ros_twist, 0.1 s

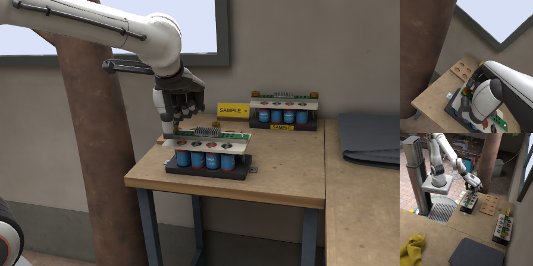R 464 -250 93, 4 2 -100, 100 -6 4, 16, tips 24 41 155, 24 94 157, 8 62 105, -14 58 94, -30 56 85. Base. Camera -345 -410 438, 91 11 -39, 9 -99 -7

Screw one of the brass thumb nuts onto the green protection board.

twist: {linear: {x: 0.000, y: 0.000, z: 0.000}, angular: {x: 0.00, y: 0.00, z: 0.00}}
gripper: {position: 0.014}
thumb: {thumb_x: 0.000, thumb_y: 0.000, thumb_z: 0.000}
index: {index_x: 0.000, index_y: -0.013, index_z: 0.003}
middle: {middle_x: 0.000, middle_y: 0.000, middle_z: 0.000}
ring: {ring_x: 0.000, ring_y: 0.000, ring_z: 0.000}
little: {little_x: 0.000, little_y: 0.000, little_z: 0.000}
cmd_vel: {linear: {x: 0.000, y: 0.000}, angular: {z: 0.00}}
